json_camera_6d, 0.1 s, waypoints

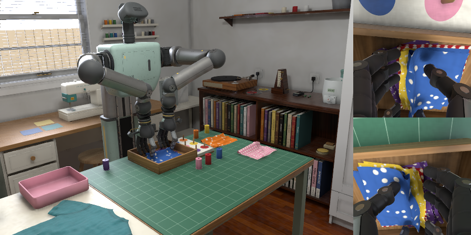R -139 169 1552, 7 95 30, -67 -18 72, 35, tips 0 -27 145, 23 26 147, 0 26 147, -23 26 147. L -43 143 1637, -1 97 22, 68 17 -72, 36, tips 0 28 145, 23 -26 146, 0 -26 147, -23 -26 147. Base. Camera 624, -4 -96 -27
{"right": {"position": [-0.139, 0.169, 1.552], "rotation": [-0.738, 0.253, -0.626, -0.672, -0.179, 0.719], "gripper": 0.035, "thumb": [0.000, -0.027, 0.145], "index": [0.023, 0.026, 0.147], "middle": [0.000, 0.026, 0.147], "ring": [-0.023, 0.026, 0.147]}, "left": {"position": [-0.043, 0.143, 1.637], "rotation": [0.737, -0.143, 0.661, 0.676, 0.174, -0.716], "gripper": 0.036, "thumb": [0.000, 0.028, 0.145], "index": [0.023, -0.026, 0.146], "middle": [0.000, -0.026, 0.147], "ring": [-0.023, -0.026, 0.147]}, "base": [0.000, 0.000, 0.000]}

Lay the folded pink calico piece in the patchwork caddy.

{"right": {"position": [-0.139, 0.168, 1.552], "rotation": [-0.744, 0.252, -0.619, -0.665, -0.180, 0.725], "gripper": 0.036, "thumb": [0.000, -0.028, 0.145], "index": [0.023, 0.026, 0.147], "middle": [0.000, 0.026, 0.147], "ring": [-0.023, 0.026, 0.146]}, "left": {"position": [-0.044, 0.142, 1.638], "rotation": [0.743, -0.141, 0.654, 0.669, 0.175, -0.722], "gripper": 0.036, "thumb": [0.000, 0.028, 0.145], "index": [0.023, -0.026, 0.146], "middle": [0.000, -0.025, 0.146], "ring": [-0.023, -0.026, 0.147]}, "base": [0.000, 0.000, 0.000]}
